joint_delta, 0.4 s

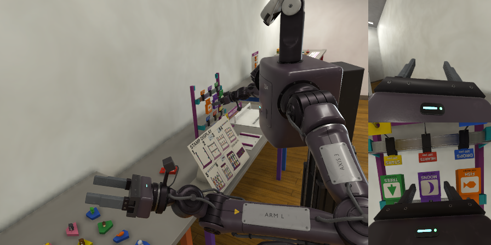R joints -44 23 72 94 -37 0 -136, 254 -749 253, 79 -49 -36, 53 85 -1, 73. L joints -2 66 -15 111 42 -14 40, 604 416 483, 92 14 37, 22 -96 -17, 74. Torso joints 785. Base. Camera 359 841 800, 8 -92 -39, -99 -3 -11

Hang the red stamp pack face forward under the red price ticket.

R460436547581461515525500 L500501501500500499500500 B500500500
